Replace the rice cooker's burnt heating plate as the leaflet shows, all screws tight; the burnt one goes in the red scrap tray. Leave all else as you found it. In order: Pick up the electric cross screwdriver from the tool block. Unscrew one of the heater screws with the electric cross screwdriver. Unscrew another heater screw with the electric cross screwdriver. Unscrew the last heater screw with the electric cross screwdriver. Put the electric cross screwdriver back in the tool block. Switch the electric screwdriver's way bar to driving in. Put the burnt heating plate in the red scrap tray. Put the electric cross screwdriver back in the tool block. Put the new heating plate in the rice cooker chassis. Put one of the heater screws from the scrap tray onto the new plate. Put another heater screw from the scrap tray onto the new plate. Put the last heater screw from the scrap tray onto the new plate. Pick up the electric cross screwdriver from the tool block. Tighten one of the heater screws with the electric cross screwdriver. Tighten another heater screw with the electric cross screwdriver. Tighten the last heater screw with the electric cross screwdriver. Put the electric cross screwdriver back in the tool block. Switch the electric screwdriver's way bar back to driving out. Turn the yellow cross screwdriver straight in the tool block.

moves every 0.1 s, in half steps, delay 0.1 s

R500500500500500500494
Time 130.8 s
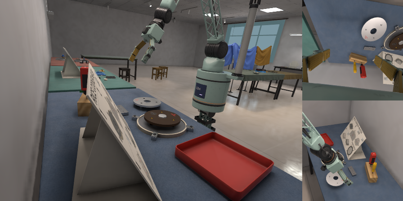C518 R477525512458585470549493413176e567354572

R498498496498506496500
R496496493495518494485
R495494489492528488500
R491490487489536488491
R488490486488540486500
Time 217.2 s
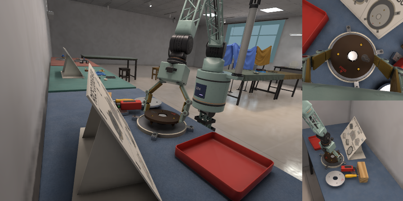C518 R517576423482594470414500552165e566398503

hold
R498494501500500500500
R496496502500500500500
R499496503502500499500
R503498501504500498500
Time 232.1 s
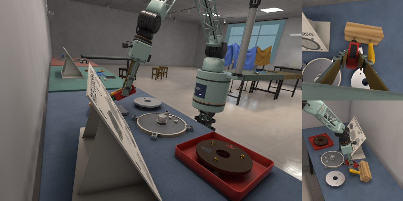C518 R470555453474596493477501597041e550392521

R463468494502500481500
R461472495503498483500
R466478495500498487500
R477484494498500492500
R487490497
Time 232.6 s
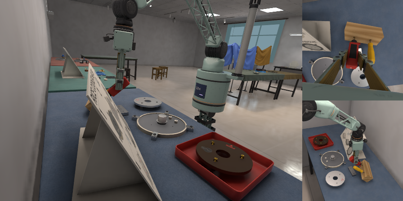C518 R462548451496600498477501597041e539401522

hold
R500496500498498505500
hold
R497496499
hold
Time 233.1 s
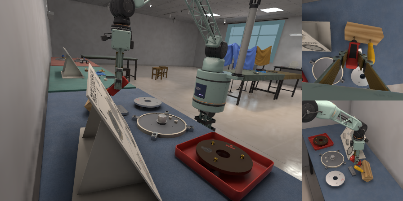C518 R461548450497600498477501597041e537403522

hold
hold
hold
R494492501492504497500
R487488500487512491500
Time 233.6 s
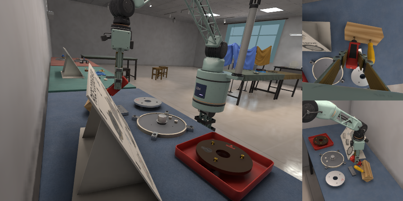C518 R461548450497600497478502598041e537403522

R479486499484518486500
R477486498483522484500
R475486499484524486500
R475486499484526486500
R473486500486528485500
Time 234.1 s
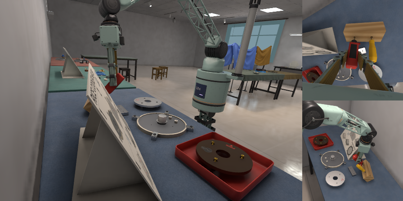C518 R455544450513597481498519598041e528406529

R475486499485528483500
R472488498486528482500
R472490498487528484500
R474492498490530485500
R477492498490530485500
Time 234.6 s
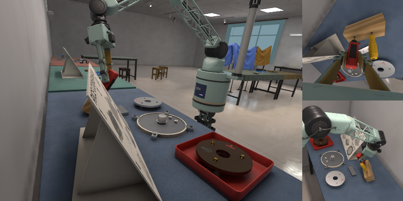C518 R449542449524590464527529592041e518413537

R475492499490530485500
R474494498492532484500
R474496498492532484500
R475496499492532484500
R475496499495534485500
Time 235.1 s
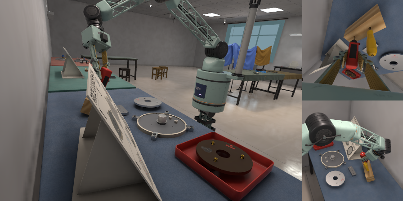C518 R442540448527581449556530577041e511418543

R477498498496532484500
R476498497499532485500
R476500497499534485500
R477500498499534485500
R477502498499532485500
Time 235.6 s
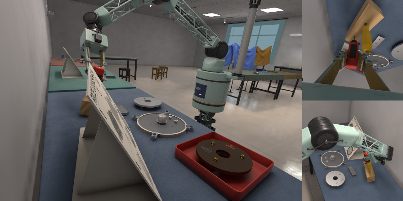C518 R435540447523574437581521555041e507420547

R479502497502532486500
R479502497504532487500
R479504497504532487500
R479504497504530487500
R481504498505522488500
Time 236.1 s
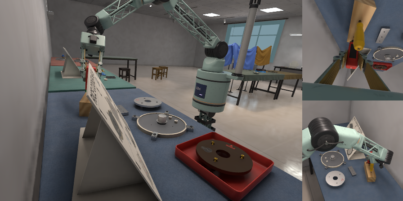C518 R429541445515571431595507529041e506419549

R487504500504514491500
R492502502
R496500502502502499500
hold
hold
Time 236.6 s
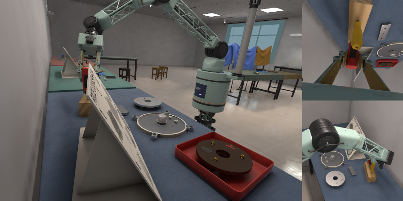C518 R426541445514571431598501521041e505421549

hold
hold
hold
R500500500503500501519
hold
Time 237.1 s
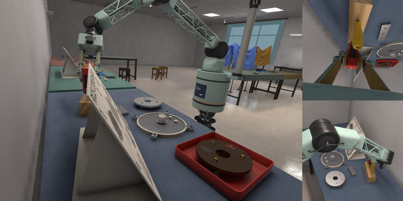C518 R426541445514571431598501521041e505421549

hold
hold
hold
hold
hold
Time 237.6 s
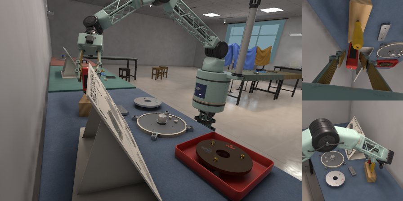C518 R426541445514571431598501521060e505421549

hold
R500470500499500503500
R500438500498500505500
R501408502496500506500
R503404501497498511500
R519428511501486520500
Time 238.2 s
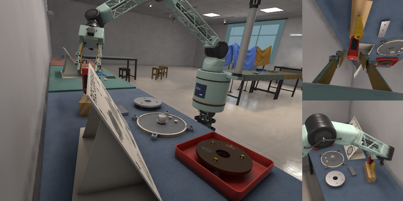C518 R426529445511571430598505520060e509413551

R540456520507472530500
R549486525511462535500
R554496526512456537500
R552504527514454536500
R552506527515452533500
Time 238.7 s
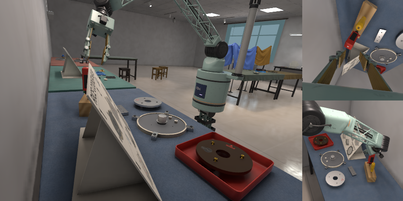C518 R436518450507576436584530545060e521396553

R552510527515452533500
R549516526514452531509
R551518526515450530500
R547522526515448530519
R546526524516448528500
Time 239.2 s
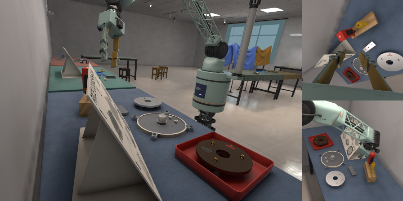C518 R450521458507585447542545579067e530386553

R546530524515448526511
R545530522515448524500
R543530523514446522512
R540530522514446522500
R542530521513446520511
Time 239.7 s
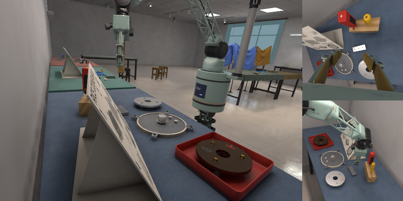C518 R462529464507592460486540591099e537382550

R543528523513446520500
R540528522512446519511
R542528521514446518500
R540528522513446516511
R542528521512446514500
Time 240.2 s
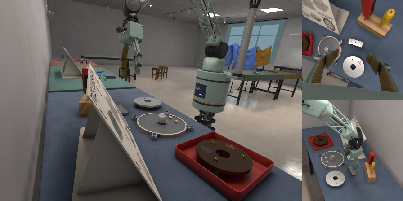C518 R473536470505596471440526575120e543379547

R542528521512446514511
R540528520512444514500
R540528520511444512510
R540526522512444510500
R540526522512444510511
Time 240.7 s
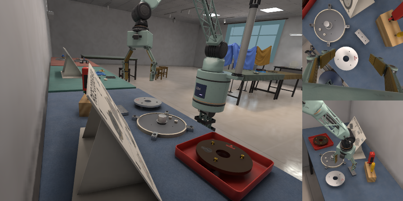C518 R485545476502599483404507528148e548378543

R540526520511444508500
R540528520511444508511
R533534517510444506500
R530540514510446506508
R520546512509450504500
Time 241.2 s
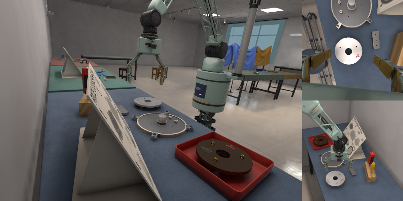C518 R496553482500600493404498473168e552378539

R515548508510456502500
R506548504509474500500
R503544501505492497500
R501524502
R500508500
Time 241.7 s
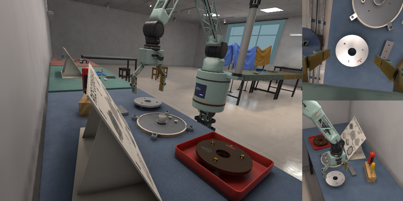C518 R499566484500600500418500443176e549385532

hold
hold
hold
R500498500
hold
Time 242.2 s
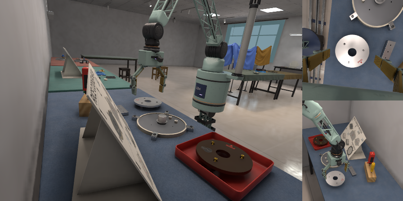C518 R499567484500600500417500444176e548386531

hold
R500518500
R501538502
R501552502
R501550502
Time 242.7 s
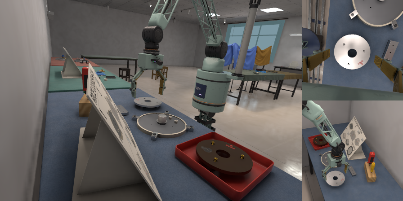C518 R499572484500600500417500444176e546388530

R500542500
R501532502
R501516502
hold
hold
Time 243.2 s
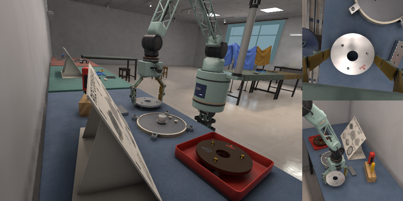C518 R499581484500600500417500444176e542394526

R500500500500500500472
hold
hold
hold
hold
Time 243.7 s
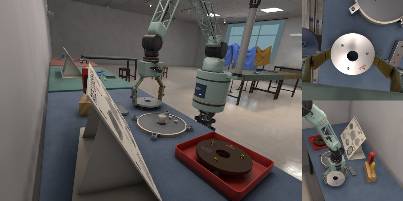C518 R499581485500600500417500444165e542394526

hold
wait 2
R499474498
R501444497498502501500
R504420491500510500500
R506416481500522500500
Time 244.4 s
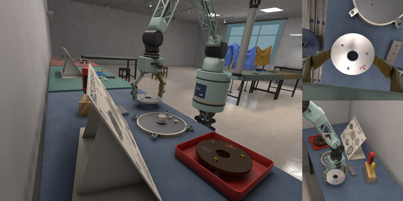C518 R500575484500600500417500445165e545391528

R509440469502536499500
R510470459502546499500
R511494452502550499500
R514496452500552500500
R514496452496552502500
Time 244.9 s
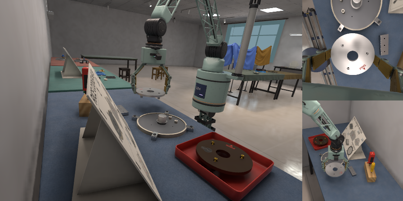C518 R502563474500600501401501484165e552385527

R515498454497550499500
R513498455497550499500
R513496455498550501500
R515496454498550501500
R512496453498552501500
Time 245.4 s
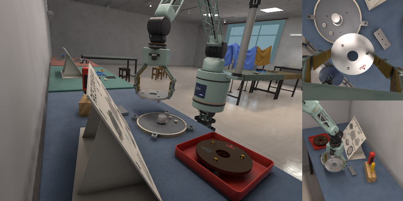C518 R506563461500600501406500534165e555388521

R513498455499552498500
R513496455497550499500
R513498455498550501500
R513496455498550501500
R515496454498550501500
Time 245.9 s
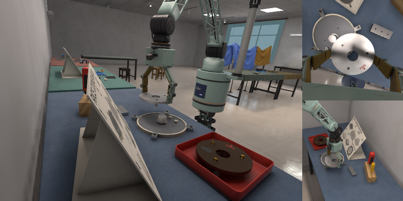C518 R510562448500600501436500576165e558392514

R513496455498552501500
R513498455498552501500
R512498453498550501500
R513496455498550501500
R513496455497550499500
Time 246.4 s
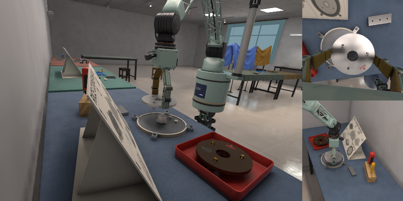C518 R514562436500600501482499598165e562397507

R513498455497550499500
R514504457498550501500
R511516461498544501500
R510526466498536501500
R506536481498520501500
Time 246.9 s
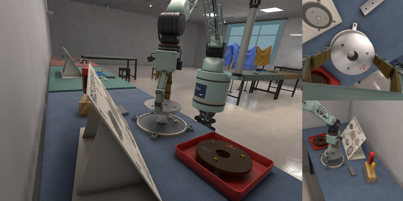C518 R517565424500600501529499596165e564403501

R502534495
R499520503497500499500
hold
hold
hold
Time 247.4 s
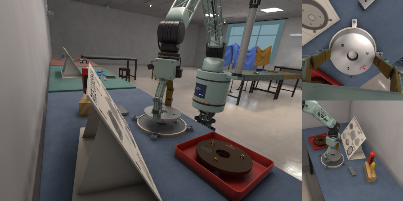C518 R517571423501600500535500594165e563408497

hold
hold
hold
R502506499
R502516499
R500520500
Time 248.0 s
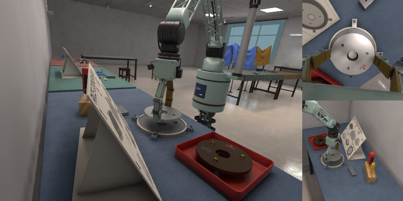C518 R518573422501600500534500594165e563408497

R500516500
R499514498
R500514500
hold
hold
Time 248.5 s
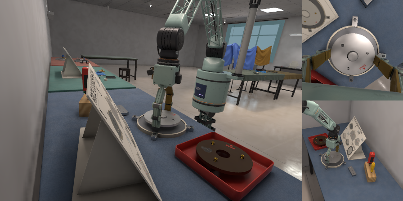C518 R518578422500600500534500594165e562412495

R500500500
hold
hold
hold
hold
hold
R500498500500500500500
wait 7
R500500500500500500511
hold
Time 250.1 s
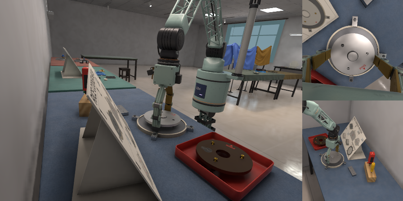C518 R518578422500600499534500594165e562411496

hold
hold
hold
hold
R500474500
R502448499500498500489
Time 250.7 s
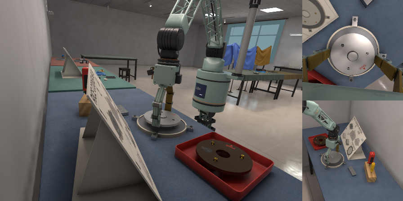C518 R518577422500600500534500594176e562411496

R512438487499488503500
R522450473497476504476
R528472468497468504500
R529488465496466505478
R530498462493466504500
